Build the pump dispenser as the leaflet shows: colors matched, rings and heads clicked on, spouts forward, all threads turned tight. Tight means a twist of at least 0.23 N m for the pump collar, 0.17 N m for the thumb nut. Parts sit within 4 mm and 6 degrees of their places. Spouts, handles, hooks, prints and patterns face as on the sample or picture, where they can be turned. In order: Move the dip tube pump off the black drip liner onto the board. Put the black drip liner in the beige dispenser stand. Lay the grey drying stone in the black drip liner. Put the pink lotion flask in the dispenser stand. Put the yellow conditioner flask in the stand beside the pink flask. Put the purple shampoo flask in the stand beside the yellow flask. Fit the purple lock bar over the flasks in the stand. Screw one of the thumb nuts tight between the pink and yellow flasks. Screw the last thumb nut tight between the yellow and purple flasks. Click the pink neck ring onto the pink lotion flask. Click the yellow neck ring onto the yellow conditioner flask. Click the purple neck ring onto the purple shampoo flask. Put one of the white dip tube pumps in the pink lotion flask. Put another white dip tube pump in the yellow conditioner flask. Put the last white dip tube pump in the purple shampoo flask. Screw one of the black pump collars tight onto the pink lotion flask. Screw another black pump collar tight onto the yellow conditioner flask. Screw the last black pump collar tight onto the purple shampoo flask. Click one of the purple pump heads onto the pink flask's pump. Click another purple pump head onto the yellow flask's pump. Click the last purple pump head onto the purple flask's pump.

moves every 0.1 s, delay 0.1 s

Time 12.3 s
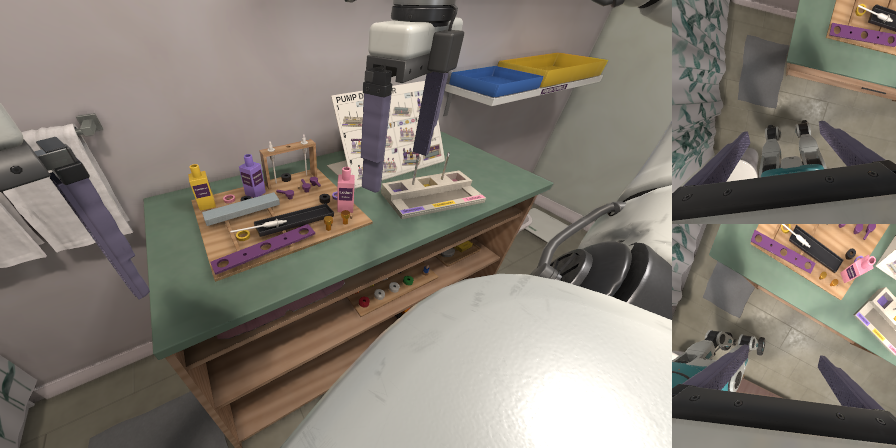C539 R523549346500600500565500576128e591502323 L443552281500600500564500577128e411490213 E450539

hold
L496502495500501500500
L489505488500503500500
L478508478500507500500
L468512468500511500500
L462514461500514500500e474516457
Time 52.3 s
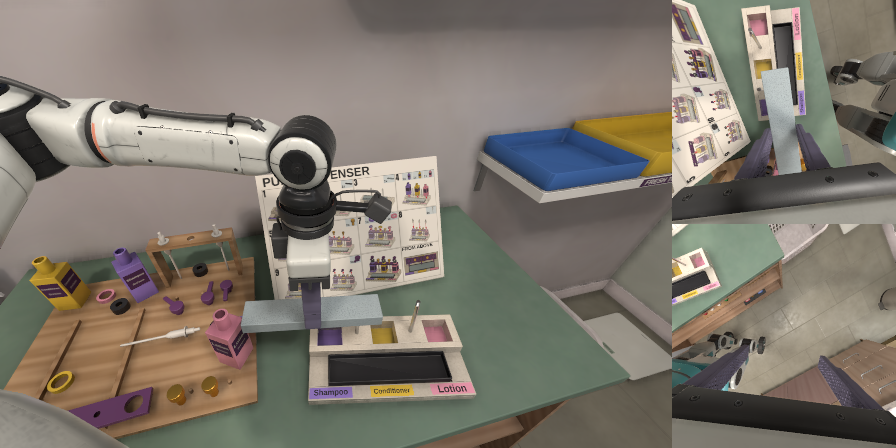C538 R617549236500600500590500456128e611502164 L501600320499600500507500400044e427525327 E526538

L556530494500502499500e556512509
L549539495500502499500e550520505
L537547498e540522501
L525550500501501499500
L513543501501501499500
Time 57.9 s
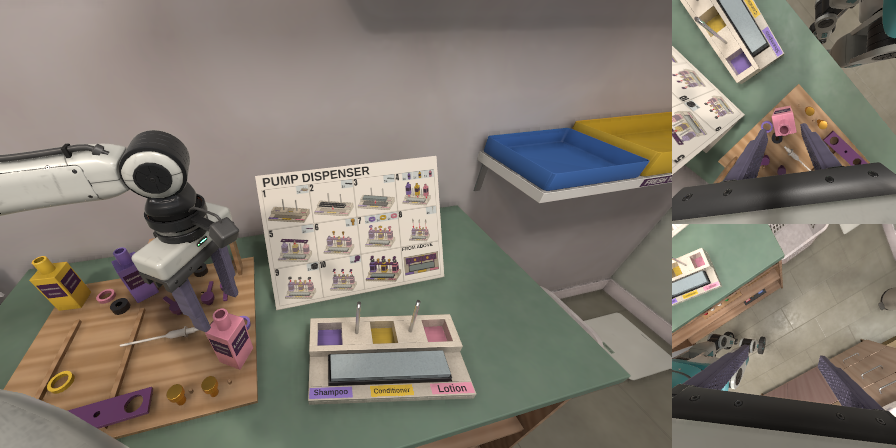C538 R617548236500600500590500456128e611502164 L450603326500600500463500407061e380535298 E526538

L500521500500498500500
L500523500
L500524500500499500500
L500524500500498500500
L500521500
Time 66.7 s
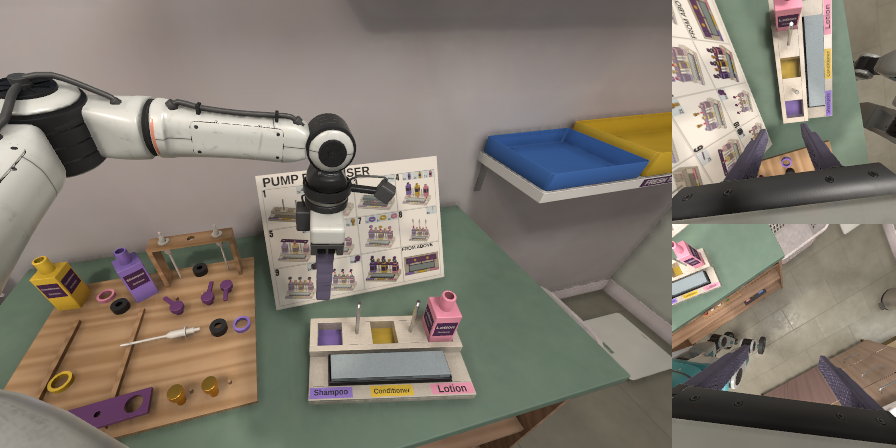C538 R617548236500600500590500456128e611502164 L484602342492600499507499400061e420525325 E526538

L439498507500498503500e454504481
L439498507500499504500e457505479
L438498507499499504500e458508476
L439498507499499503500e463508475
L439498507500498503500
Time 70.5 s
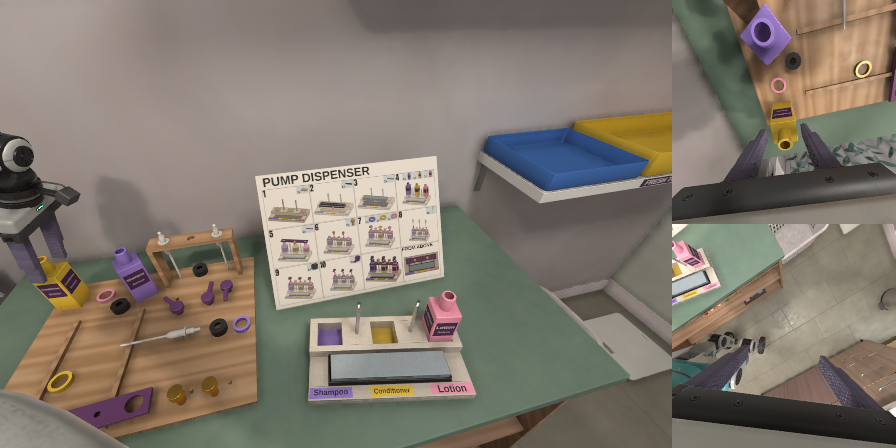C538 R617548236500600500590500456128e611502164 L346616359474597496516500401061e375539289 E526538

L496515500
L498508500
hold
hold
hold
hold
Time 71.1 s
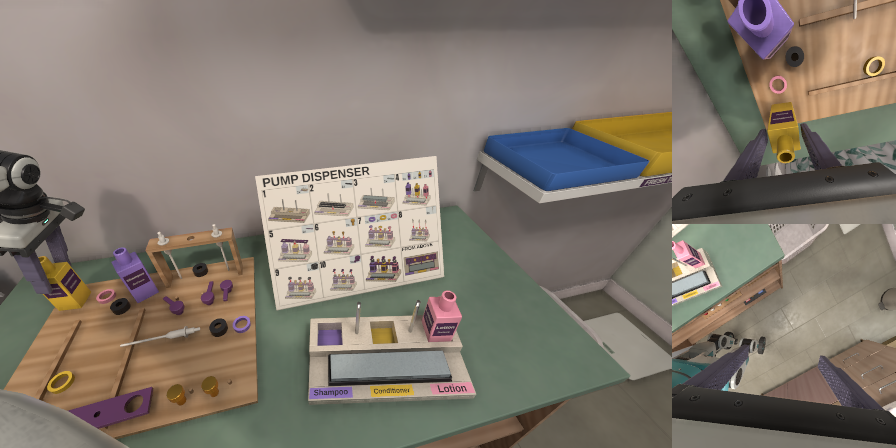C538 R617548236500600500590500456128e611502164 L345620359475597496516500401061e375539290 E526538

hold
L499499499
hold
hold
hold
L500500500500500500483
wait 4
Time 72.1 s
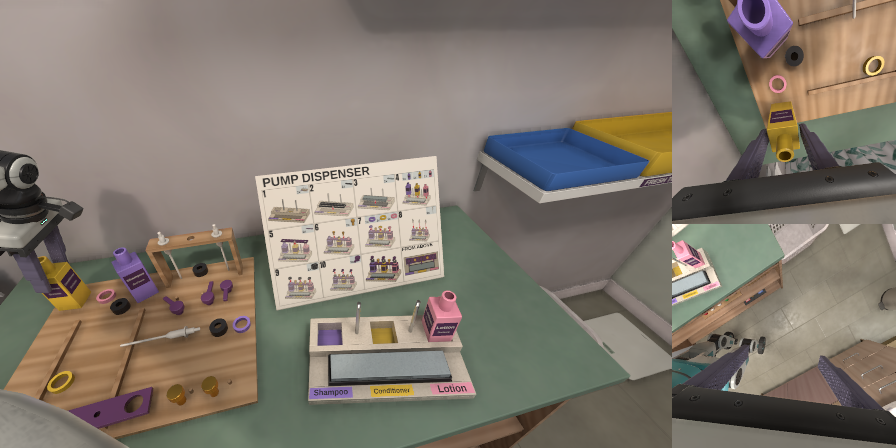C537 R617549236500600500590500456128e611502164 L345620359475597496516500401047e375539289 E526538

L500501500500500500494
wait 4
L500490500
L500477500
L502462502500501500500
L505451505
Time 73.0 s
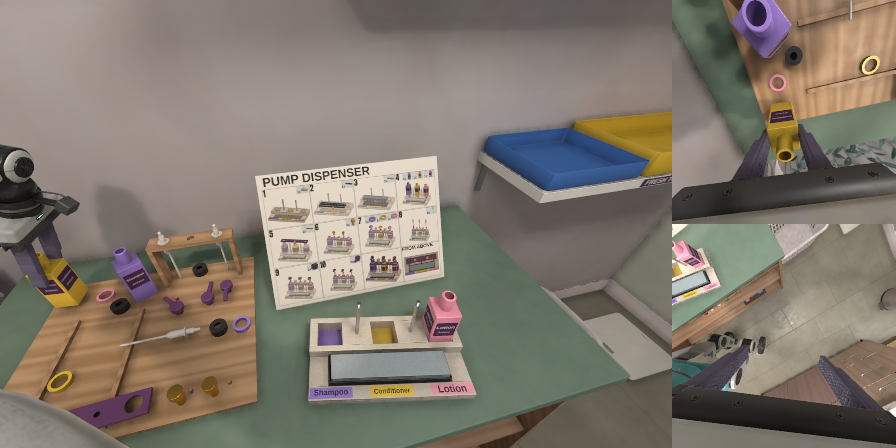C538 R617548236500600500590500456128e611502164 L345613359475597496515500401047e374538288 E526538

L513446507
L524447510
L537455510
L548465509499501500500
L556474507
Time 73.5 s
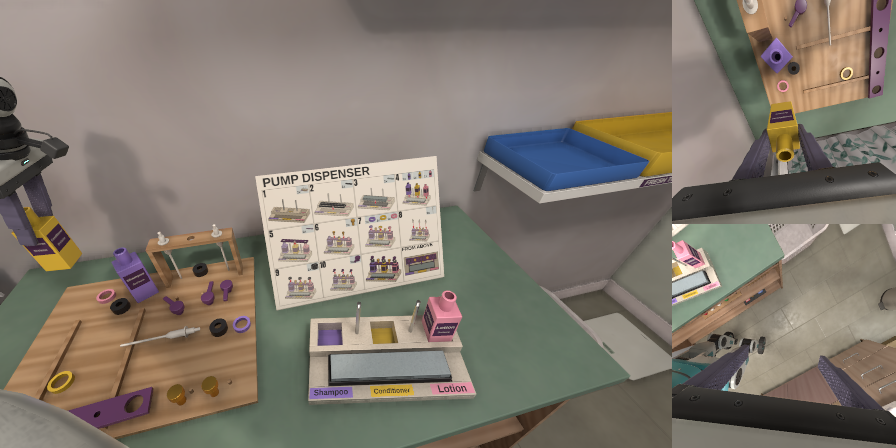C538 R617548236500600500590500456128e611502164 L358587363474597497515501401047e377536292 E526538

L559481504500501500500
L560486501500501500500
L561489499e511492514
L562491498499501499500e513490516
L563493497
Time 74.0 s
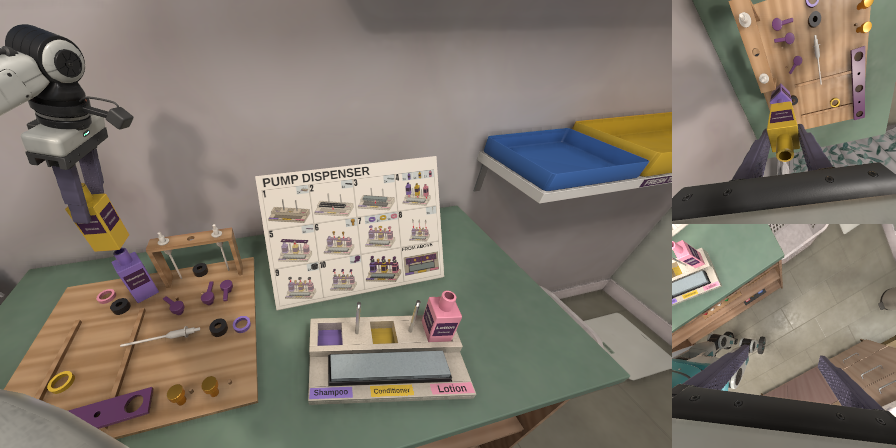C538 R617549236500600500590500456128e611502164 L393577364474596497512501401047e382532300 E526538

L563494496500501499500
L562495494
L562496494499501499500e522489521
L562497493499502499500e525486521
L563497492e527484520
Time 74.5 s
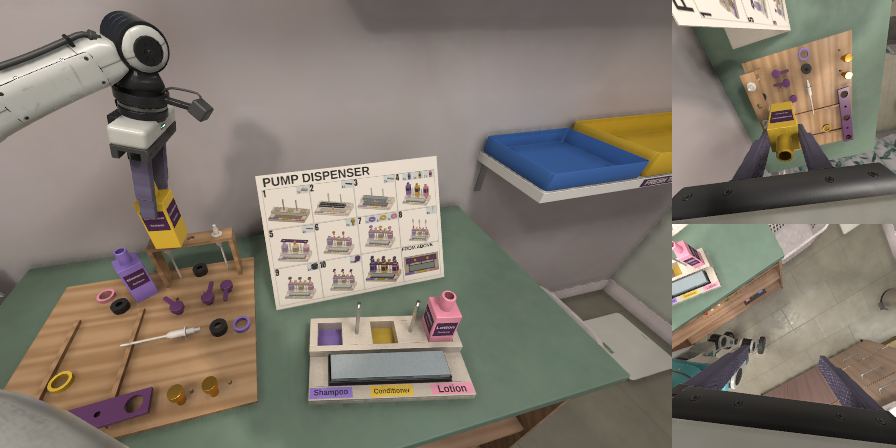C538 R617548236500600500590500456128e611502164 L427574361474596497510500400047e393527311 E526538

L563497491500501499500e531477519
L562497491500501499500e534469516
L561498490500501499500e538470514
L561499489e541478514
L561500489500501499500e543488515
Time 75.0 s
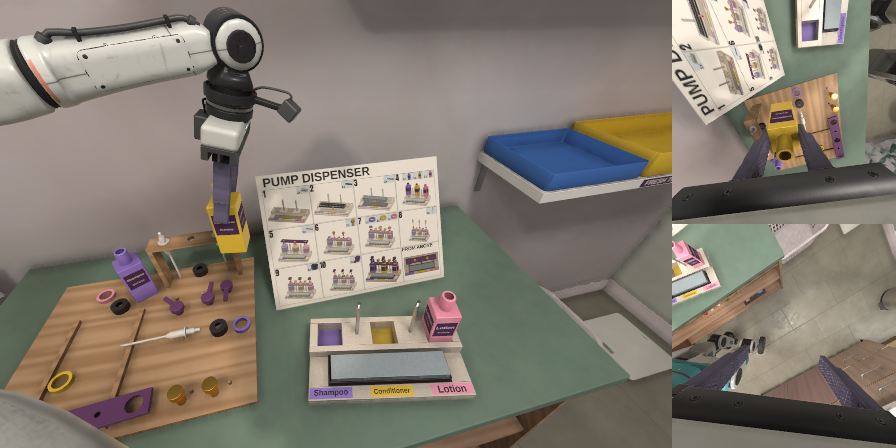C538 R617548236500600500590500456128e611502164 L457573356474596498508500400047e413513320 E526538

L560501488e545492514
L561502487500501500500e548493511
L561503486500502500500e550495508
L560504485e550498505
L559506483500501499500e550500502
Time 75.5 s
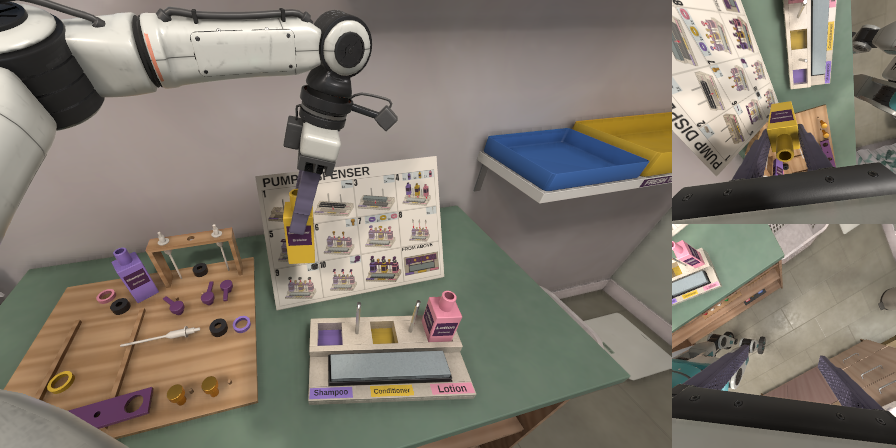C538 R617548236500600500590500456128e611502164 L490574349473596498506500400047e440510325 E526538

L558510482e550503499
L555517481500501499500e548507497
L550524480e544511496
L538534481
L524544484500501499500
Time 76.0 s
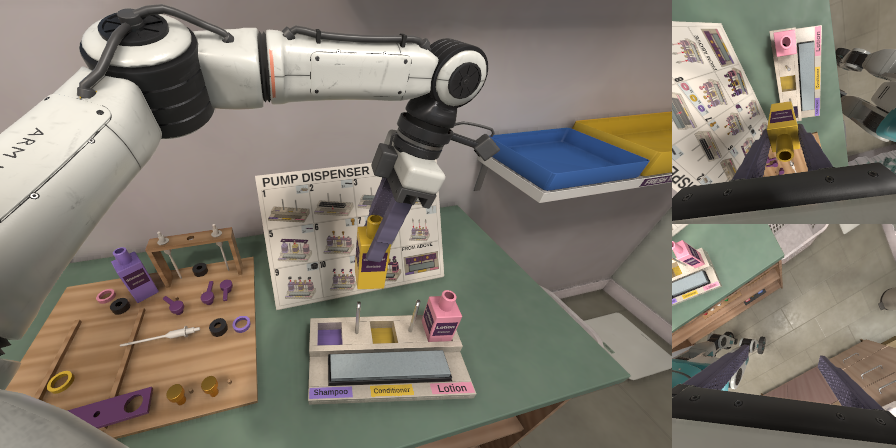C538 R617548236500600500590500456128e611502164 L521586338474596498505500400047e465515324 E526538

L511551489
L503551493
L499542497500501500500
L499529499
L500514500
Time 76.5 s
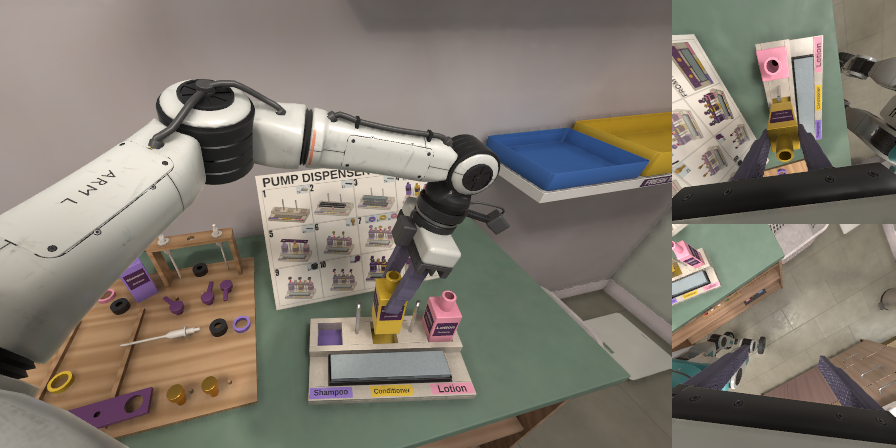C538 R617548236500600500590500456128e611502164 L523608334474597499503500400047e468528325 E526538

L500504500
hold
hold
L500500500
L500503500
L500505500
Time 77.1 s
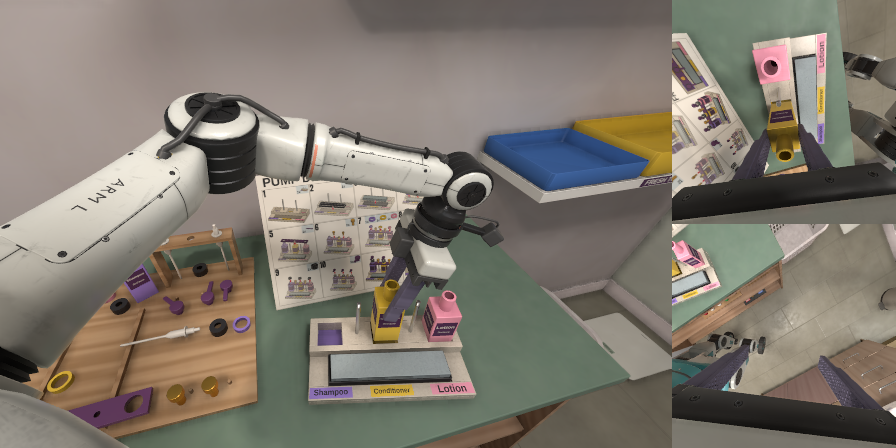C538 R617548236500600500590500456128e611502164 L523611334474597499503500400047e468529325 E526538

L500506500
L500505500
L500504500
L500504500
L500505500
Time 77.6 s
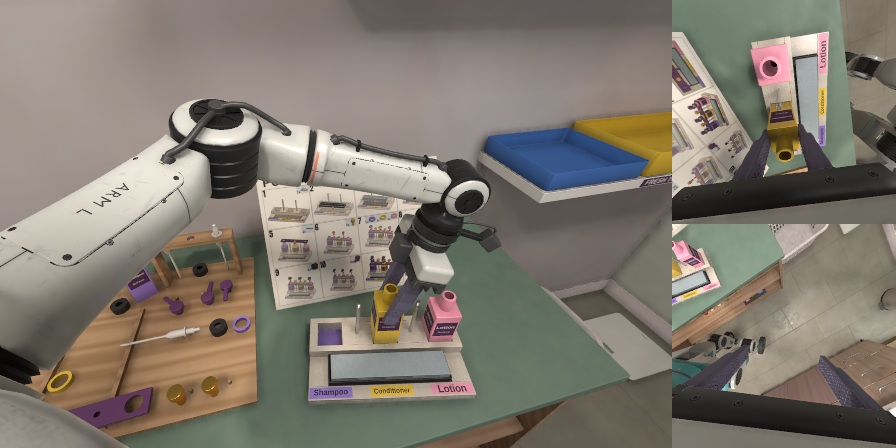C538 R617548236500600500590500456128e611502164 L523614334474597499503500400047e469530325 E526538

L500505500
L500505500
L500505500
L500504500
L500504500
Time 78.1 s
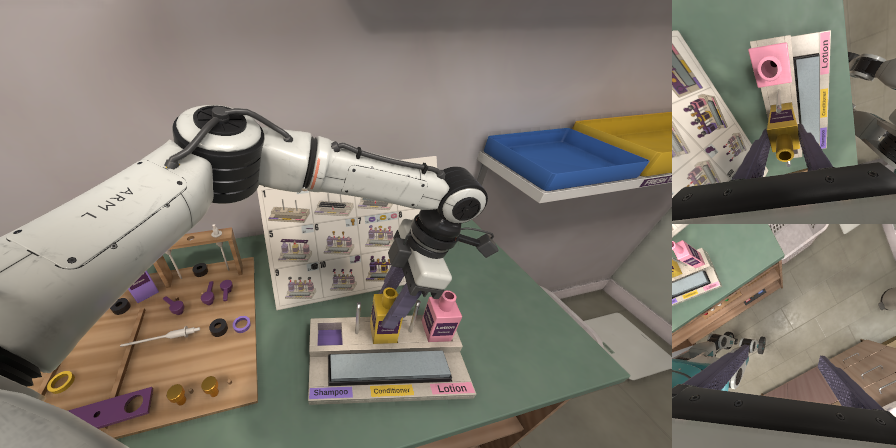C538 R617548236500600500590500456128e611502164 L523617334474597499503500400047e469532325 E526538

L500505500
L500505500
L500504500
L500504500
L500504500
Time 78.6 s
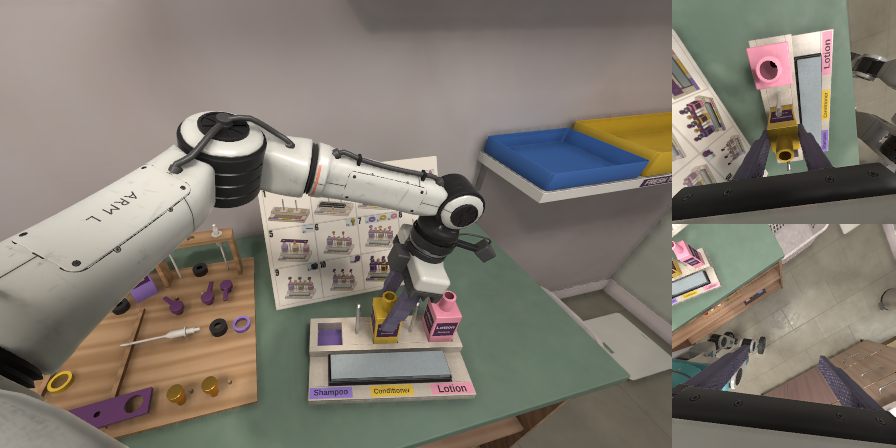C538 R617548236500600500590500456128e611502164 L523619334474597499503500400047e469533325 E526538

hold
hold
L500500500
hold
hold
hold
L500500500500500500514
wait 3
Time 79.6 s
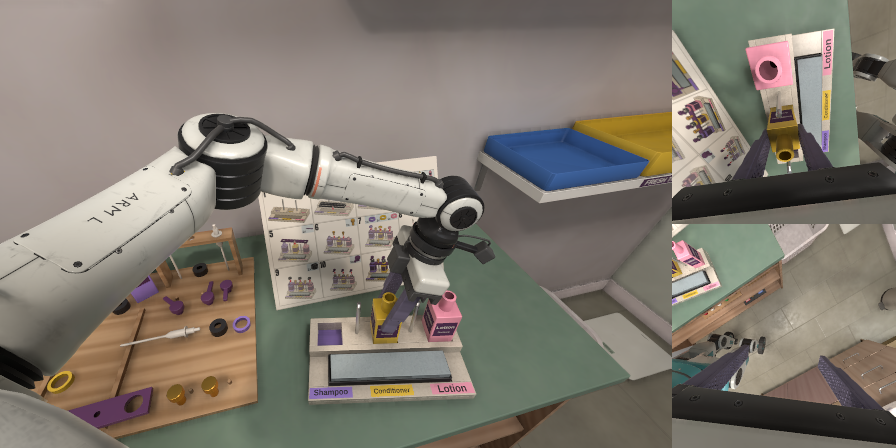C538 R617548236500600500590500456128e611502164 L523619334474597499503500400061e469534325 E526538

hold
hold
L501497500
L503488500
L504480500
L501476500501499500500
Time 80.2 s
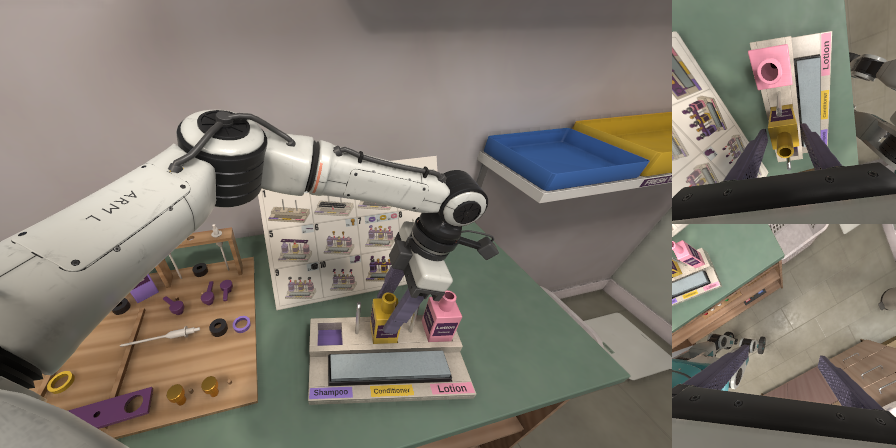C538 R617548236500600500590500456128e611502164 L525613334474597499503500400061e469532325 E526538

L491478499501498500500
L473483499501497499500
L457488500501495498500e452485509
L445492501501493498500e441486507
L440495501501493498500
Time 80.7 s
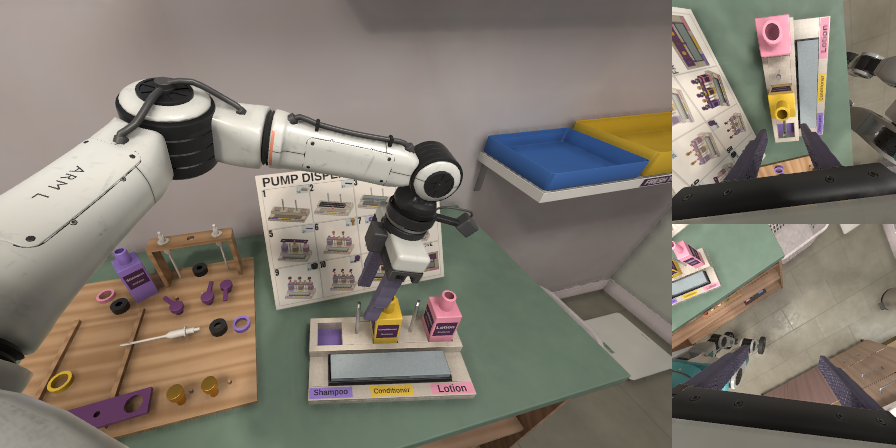C538 R617548236500600500590500456128e611502164 L504606334477597500512503401061e450524328 E526538

L438496503501492498500
L438496504501491497500
L438497505501491497500e434499485
L439497506502491498500
L439496507502490498500
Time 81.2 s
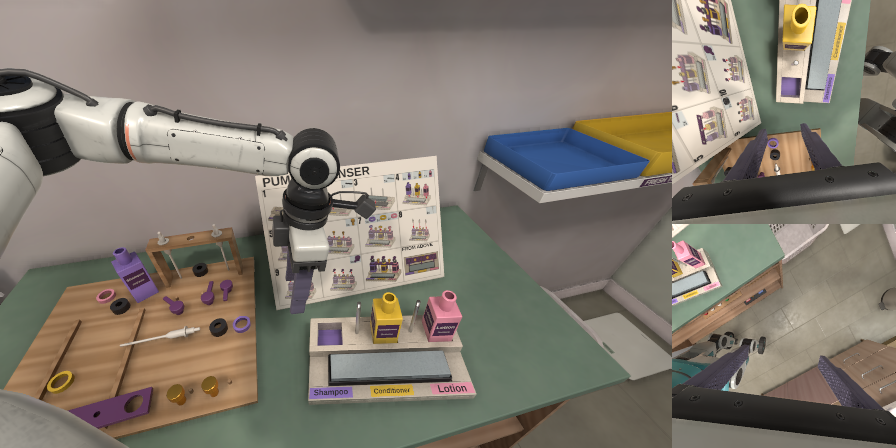C538 R617548236500600500590500456128e611502164 L475604336483599500527504404061e413524323 E526538

L438497508501490498500
L438497509501490497500
L439497510501489497500
L440496511501490498500
L440497512501490498500
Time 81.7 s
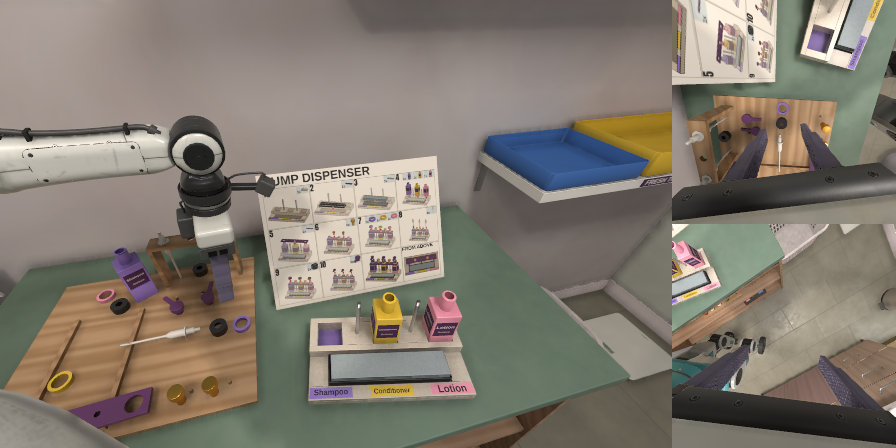C538 R617548236500600500590500456128e611502164 L442602341490599499545504411061e385532303 E526538

L440497514501490497500
L440497515501490497500
L441496517501491498500
L442497519501491498500
L443498522501491498500
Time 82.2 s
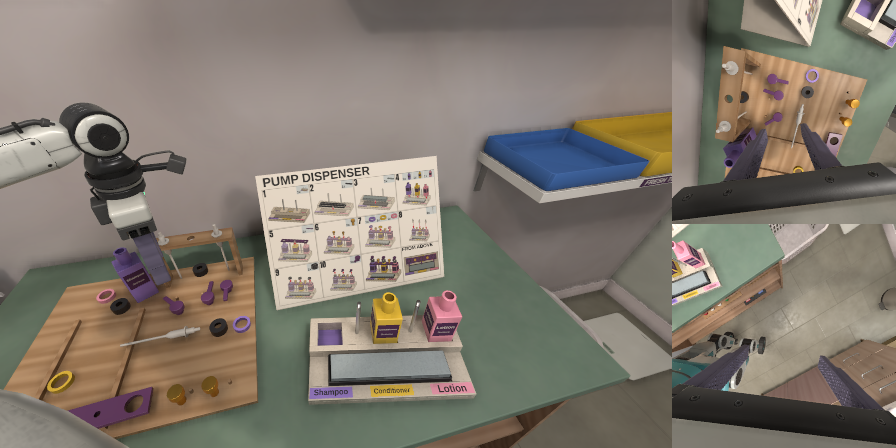C538 R617548236500600500590500456128e611502164 L409600350497600500560502420061e373539286 E526538

L445499524501492498500
L449500528500493499500
L458502528500495499500
L473506525501497500500
L486507518501498501500
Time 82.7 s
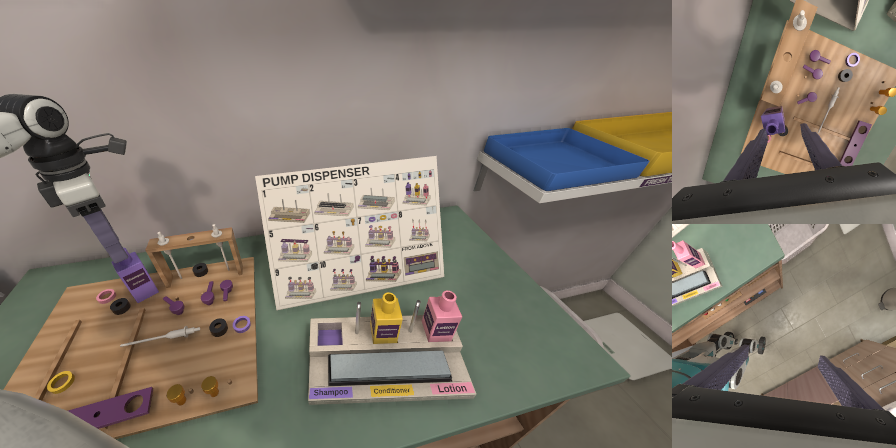C538 R617548236500600500590500456128e611502164 L385601363501600499569499428061e375538289 E526538

L495504510501499501500
hold
hold
hold
hold
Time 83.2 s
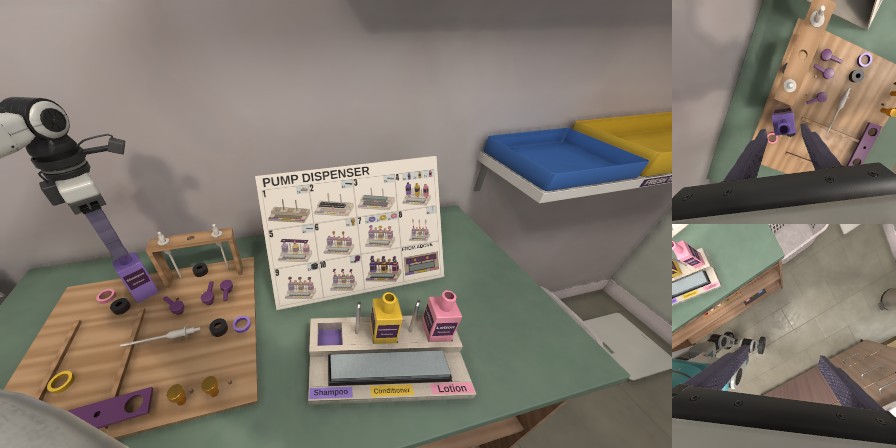C538 R617548236500600500590500456128e611502164 L384603366500600500570500428061e376537291 E526538

L500507500
L500515500
L500521500
L500524501
L500525501500499500500
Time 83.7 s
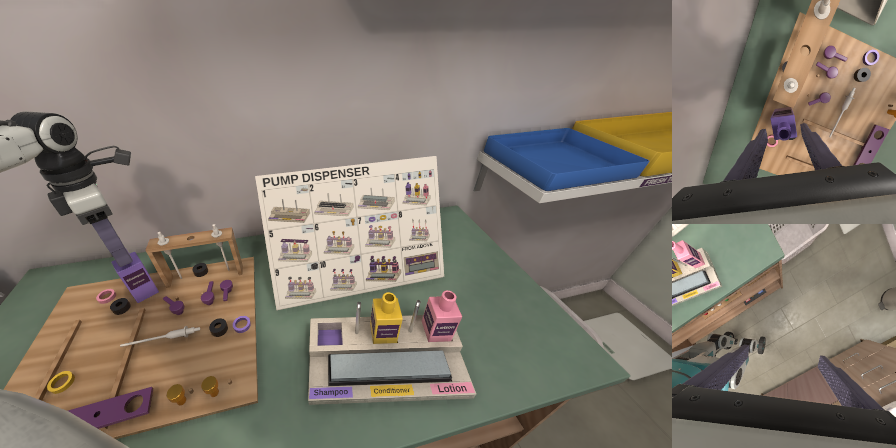C538 R617548236500600500590500456128e611502164 L384611366500600500570500428061e376538291 E526538

L500524500
L501520500
L500516500
L500509500
hold
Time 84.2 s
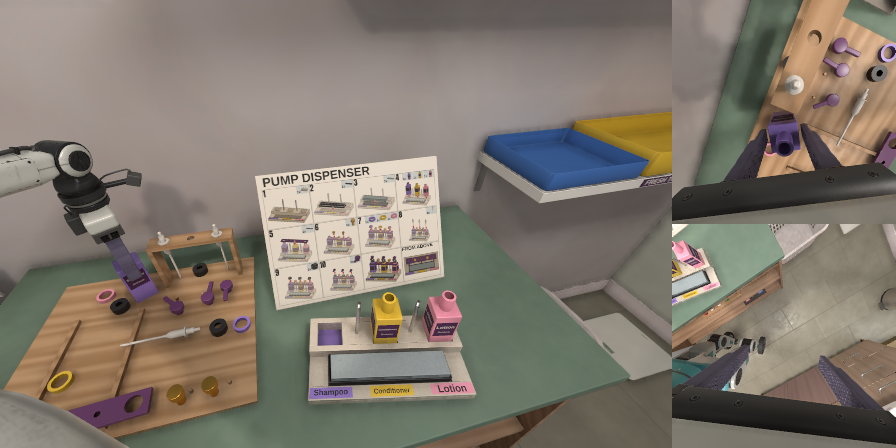C538 R617548236500600500590500456128e611502164 L383621366500600500570500429061e377538293 E526538

hold
hold
L500500500500500500483
hold
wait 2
L500500500500500500494
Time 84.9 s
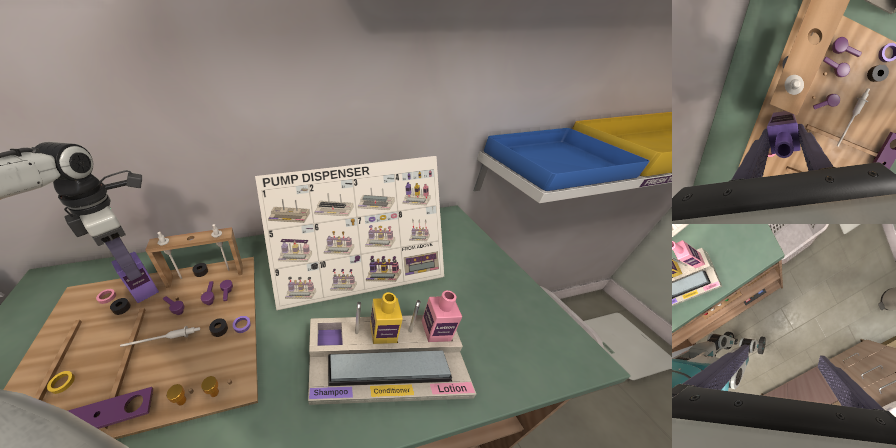C538 R617548236500600500590500456128e611502164 L384621366500600500570500429048e377538293 E526538

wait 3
L500490500
L502480497500501500500
L508474488500503500500
L514474477500504500500
L526479467500506500500
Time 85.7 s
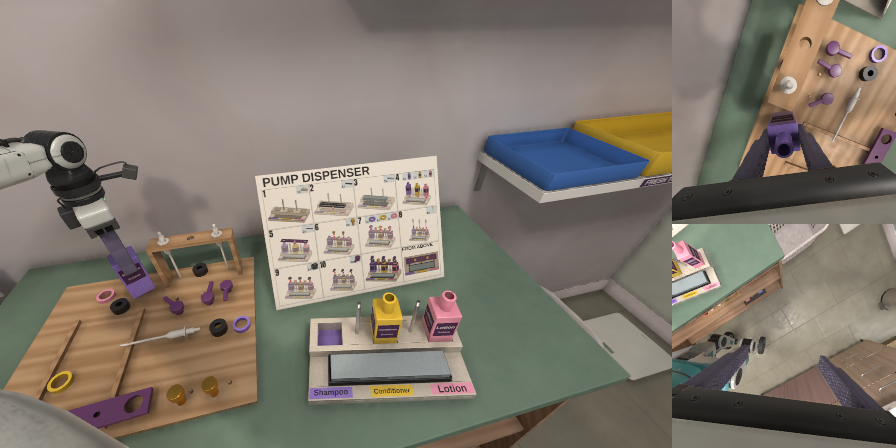C538 R617548236500600500590500456128e611502164 L387611361499600500568501427048e374539287 E526538

L536486461500508499500
L544492460499509499500e493508479
L548495463499510500500
L552497468499511500500
L554498470498511499500
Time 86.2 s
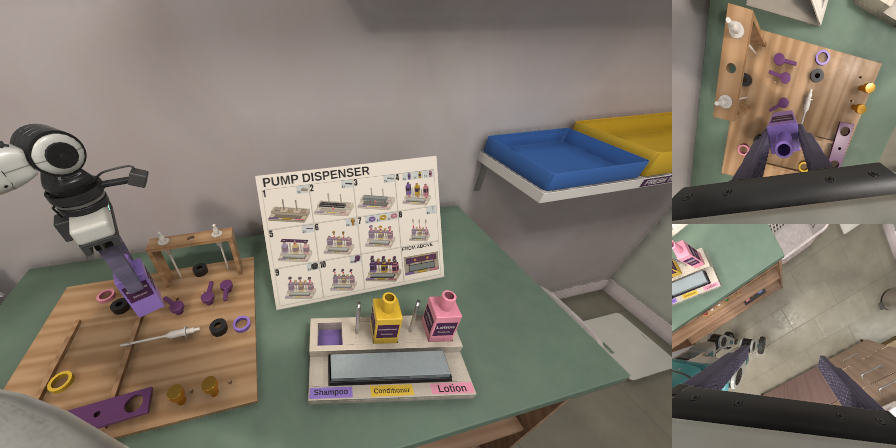C538 R617548236500600500590500456128e611502164 L407606343499600501556502417048e370541277 E526538

L556499473499511499500
L557500477499512499500
L559500481499512499500
L560500483499512499500
L560500486499512499500
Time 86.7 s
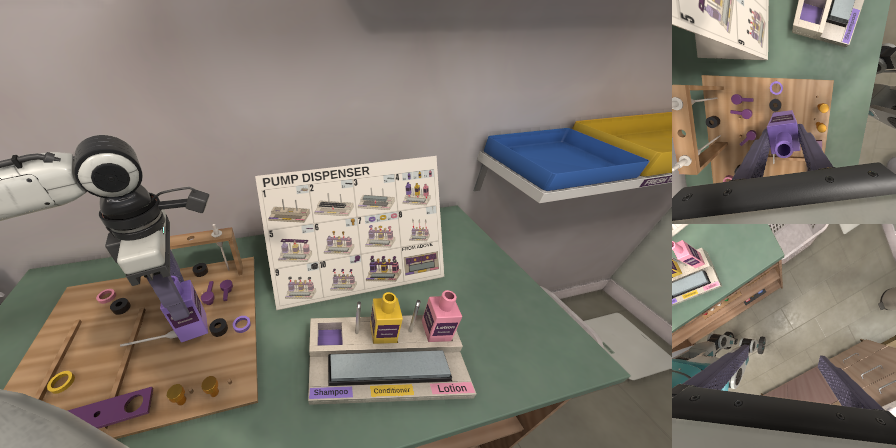C538 R617548236500600500590500456128e611502164 L438606330499600501537501407048e376537291 E526538

L561500490500511499500e535487547
L561500494500511500500e542484549
L561500498500511500500e549486547
L561502502499510499500e554491542
L560503506500509499500e553492535
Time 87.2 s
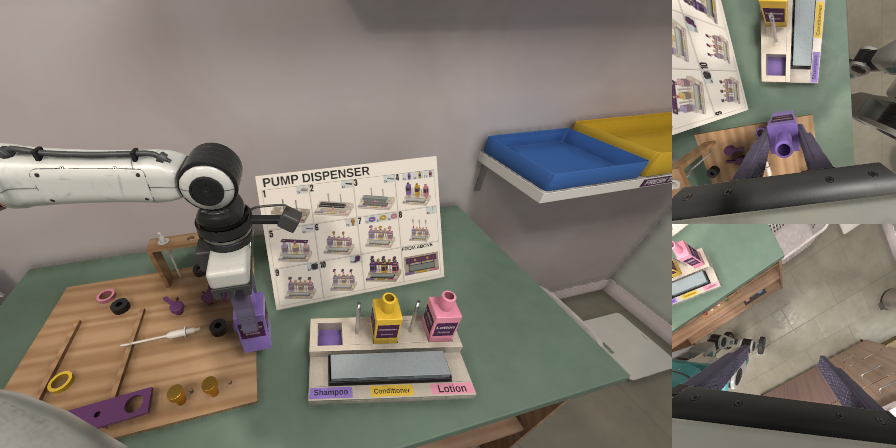C538 R617549236500600500590500456128e611502164 L470606326498600500517500401048e400531317 E526538

L556505512500508499500
L550506516500507499500
L536509515500505499500
L521511512501503499500
L508507507
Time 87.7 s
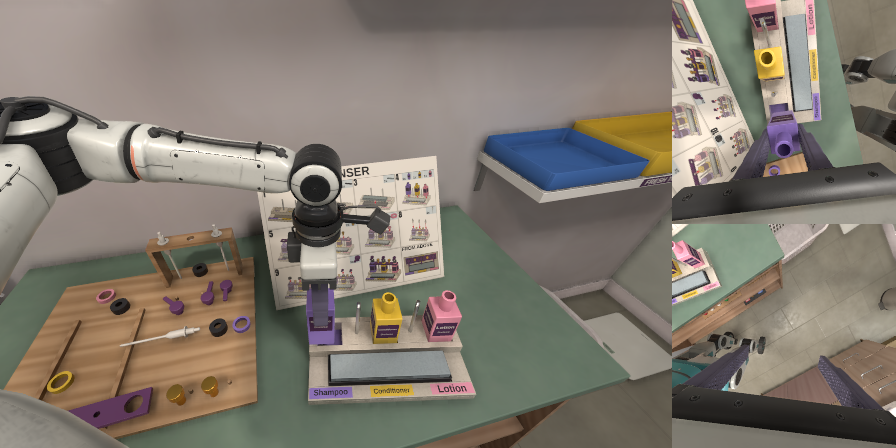C538 R617548236500600500590500456128e611502164 L495610332499600499504499400048e423531327 E526538

hold
L500500501
hold
hold
L500502500
